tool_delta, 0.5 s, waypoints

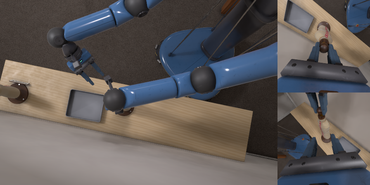R -178 1045 154, 52 65 -56, -73 0 -68, 45. L -80 1057 48, 0 100 0, 98 0 20, 28. Base. Camera 1389, 0 100 9, 100 0 0

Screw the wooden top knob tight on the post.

R500500500 L500501501500500627472 B500500500
